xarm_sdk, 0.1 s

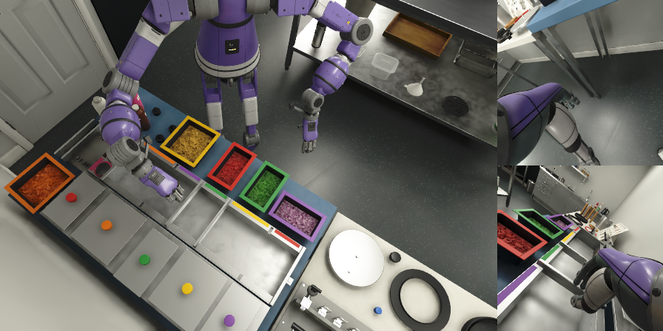R 531 -280 969, 10 10 -99, 69 71 14, 18, tips 15 30 124, 24 63 125, 6 63 125, -10 40 66. L 273 279 750, -25 0 -97, -97 1 25, 96, tips 15 12 123, 21 -106 124, 4 -106 125, -13 -107 122. Base. Camera 921 -136 1894, -43 11 -89, 19 98 3
right.set_servo_cartesian([530.6, -280.1, 968.9, 171.9, 0.4, 136.1])
right.set_gripper_position(161)
right.move_thumb(15.0, 30.0, 124.0)
right.move_index(23.7, 62.9, 125.0)
right.move_middle(6.3, 63.5, 125.4)
right.move_ring(-9.9, 40.3, 66.1)
left.set_servo_cartesian([273.4, 279.0, 750.3, 165.7, -0.2, -90.3])
left.set_gripper_position(850)
left.move_thumb(15.1, 12.0, 123.1)
left.move_index(21.1, -105.7, 124.2)
left.move_middle(4.0, -106.2, 125.3)
left.move_ring(-12.5, -106.9, 121.5)
base.move(0.0, 0.0, 0.0)

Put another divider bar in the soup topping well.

right.set_servo_cartesian([494.2, -319.6, 969.9, 172.9, -0.2, 135.7])
right.set_gripper_position(162)
right.move_thumb(15.2, 30.6, 124.0)
right.move_index(23.7, 62.3, 124.9)
right.move_middle(6.3, 62.9, 125.4)
right.move_ring(-10.0, 40.5, 66.0)
left.set_servo_cartesian([273.2, 278.9, 750.3, 165.7, -0.1, -90.3])
base.move(0.0, 0.1, 0.0)
